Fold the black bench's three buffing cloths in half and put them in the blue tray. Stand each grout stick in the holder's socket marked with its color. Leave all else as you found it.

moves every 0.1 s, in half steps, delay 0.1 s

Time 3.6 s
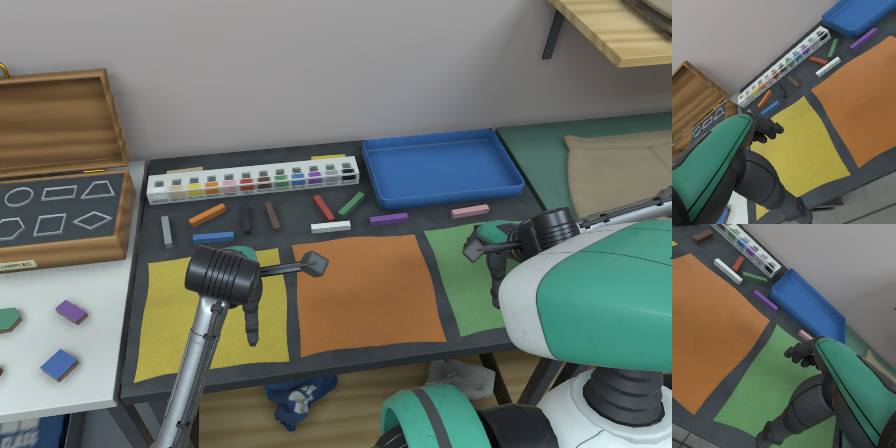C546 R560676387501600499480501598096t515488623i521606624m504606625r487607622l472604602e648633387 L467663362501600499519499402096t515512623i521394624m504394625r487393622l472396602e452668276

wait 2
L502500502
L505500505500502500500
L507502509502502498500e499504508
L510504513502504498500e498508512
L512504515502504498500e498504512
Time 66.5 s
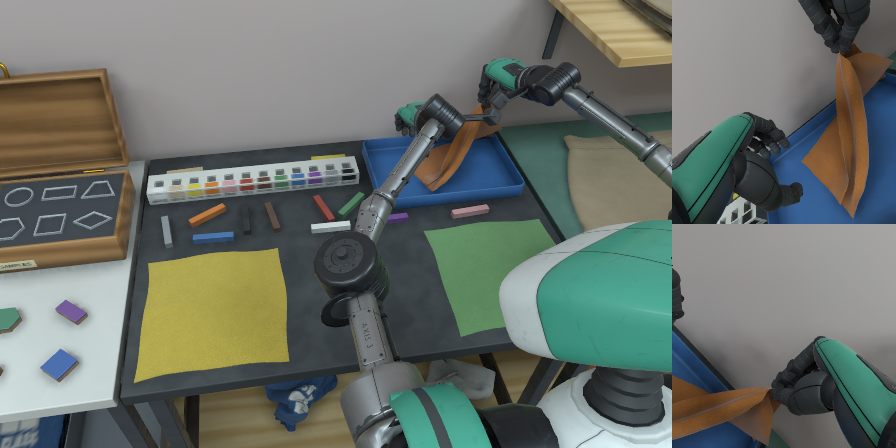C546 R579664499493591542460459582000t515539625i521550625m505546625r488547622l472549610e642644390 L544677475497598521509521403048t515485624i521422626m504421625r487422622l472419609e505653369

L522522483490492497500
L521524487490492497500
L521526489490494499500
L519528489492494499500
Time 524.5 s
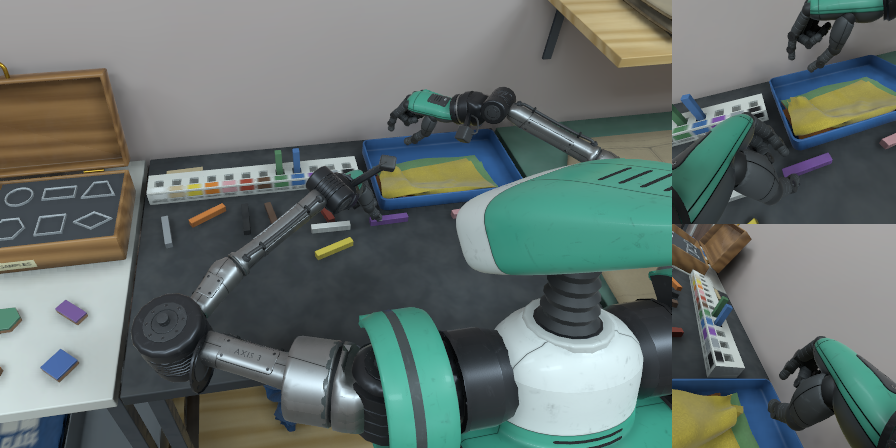C546 R533676483459588523423453543017t515524624i515569626m506543574r490540566l479539559e640660415 L519690440549587509518500402014t515474625i516433625m507456574r490460566l479461559e444660346

L498514500
L498514498
L498514498
L500512500
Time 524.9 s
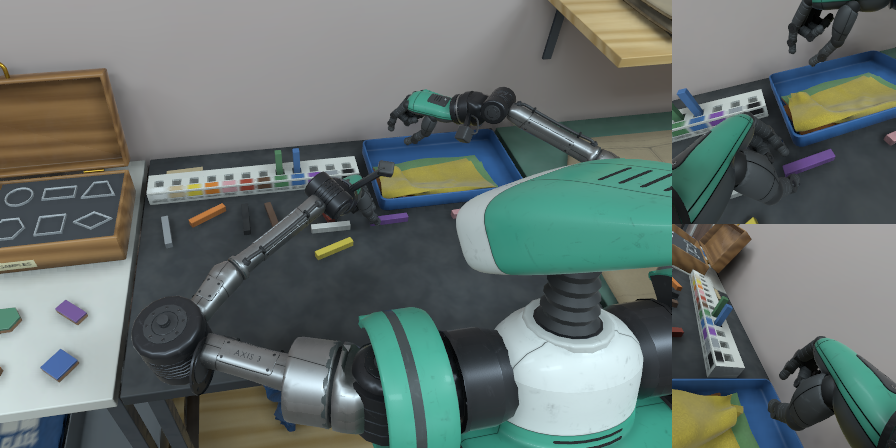C546 R533676483459588523423453543017t515524624i515569626m506543574r490540566l479539559e640660415 L518693440549587509518500402014t515474625i516433625m507456574r490460566l479461559e444661345

L500510500
L500510500
L500510500
L500508500
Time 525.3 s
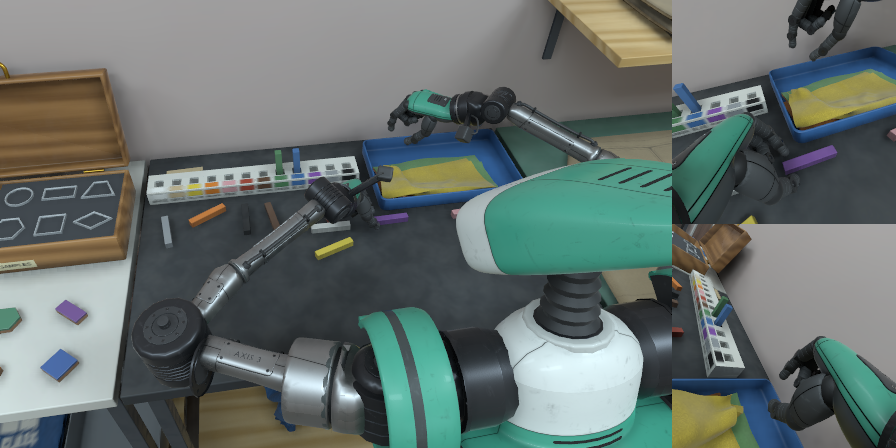C546 R533676483459588523423453543017t515524624i515569626m506543574r490540566l479539559e640660415 L518696440549587509518500402014t515474625i516433625m507456574r490460566l479461559e444661345

L500506498
hold
hold
Lt500497500i500501500
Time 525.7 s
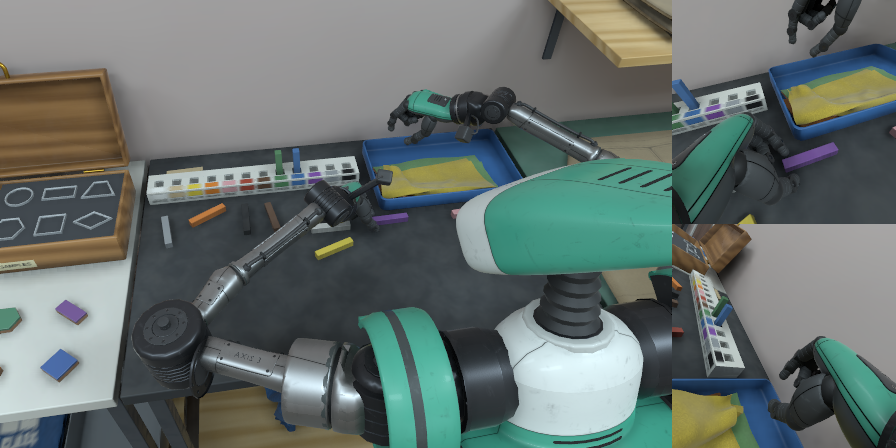C546 R533676483459588523423453543017t515524624i515569626m506543574r490540566l479539559e640660415 L518697440549587509518500402014t515474625i516433625m507456574r490460566l479461559e444662345

Lt500494500i500504500
hold
Lt500495500i500504500
Lt500495500i500504500
Lt500495500i500504500
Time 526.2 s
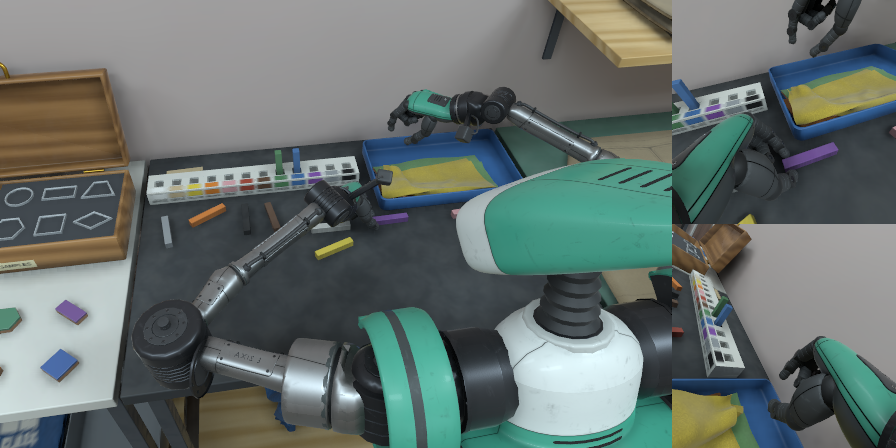C546 R533676483459588523423453543017t515524624i515569626m506543574r490540566l479539559e640660415 L518697440549587509518500402006t515467625i516437625m507456574r490460566l479461559e444662345

Lt500495500i500504500
Lt500498499i500502499
Lt500494498i501506498m500500498r500500498l500500499
Lt500493497i501507498m500500497r500500497l501500497
Lm500500497r500500497
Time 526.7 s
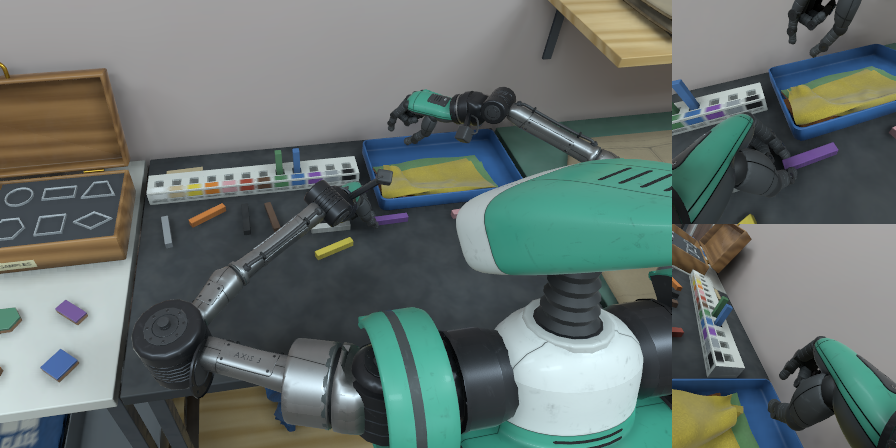C546 R533676483459588523423453543017t515524624i515569626m506543574r490540566l479539559e640660415 L518697440549587509518500402002t515465625i516439625m507456573r490460565l478461559e444662345

Lm500500497r500500497l501499497
Lm500500497r500500497
Lt501493498m500500497r500500497l500500498
Lm500500497r500500497l500500498
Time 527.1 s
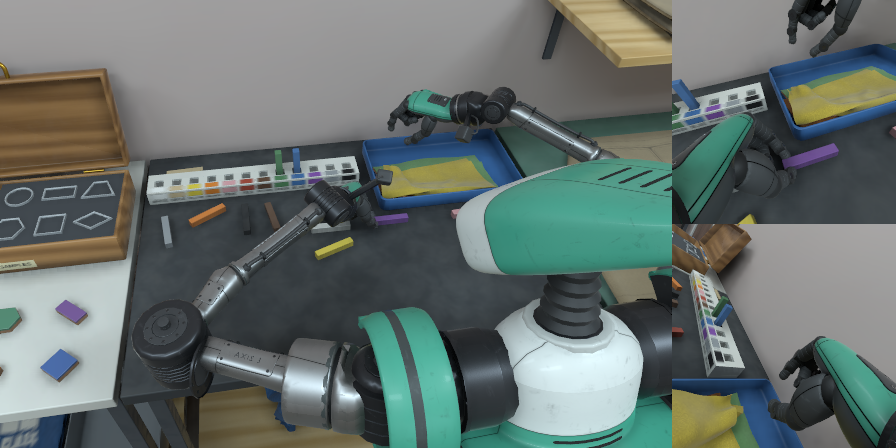C546 R533676483459588523423453543017t515524624i515569626m506543574r490540566l479539559e640660415 L518697440549587509518500402002t515464624i516440625m507456569r490460561l479460555e444662345

hold
Lm500500497r500499498l500499499
hold
hold
Lm500499499r500499499l500499499
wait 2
L502494500
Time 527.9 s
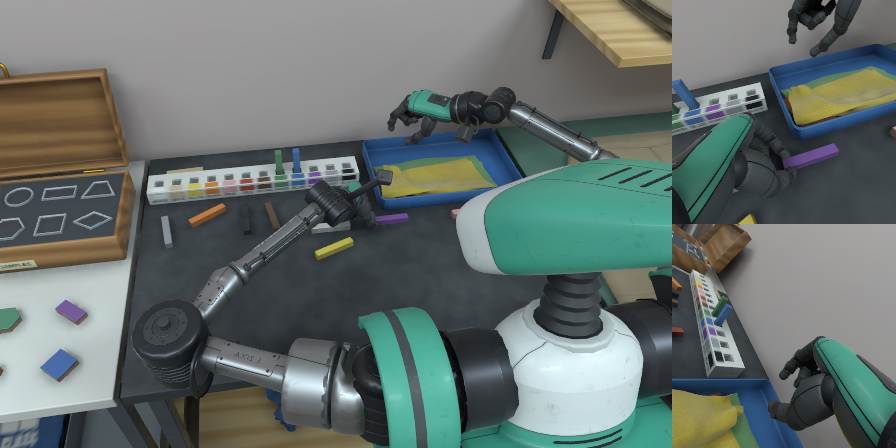C546 R533676483459588523423453543017t515524624i515569626m506543574r490540566l479539559e640660415 L518697440549587509518500402002t515464624i516440625m507455564r490458557l478459552e444662345

L502486500
L500482500
L500480500
L500478500
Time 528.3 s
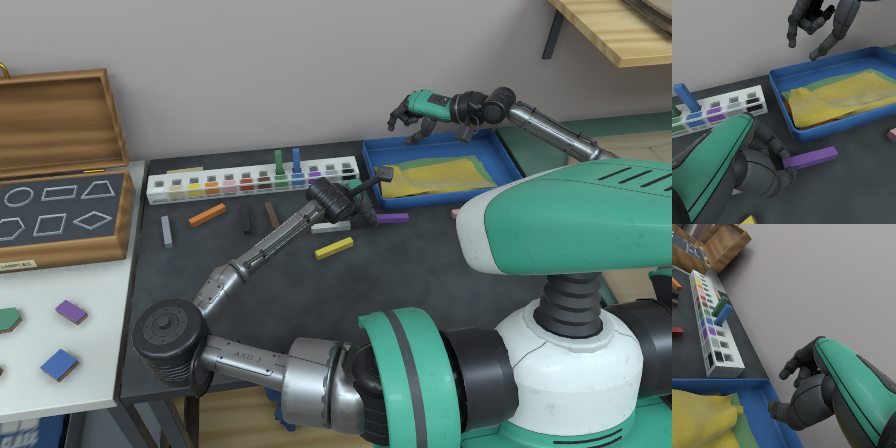C546 R533676483459588523423453543017t515524624i515569626m506543574r490540566l479539559e640660415 L518695440549587509518500402002t515464624i516440625m507455564r490458557l478459552e444661345

L500478500
L496478503504504503500
L493476505507510509500
L491474507510512513500
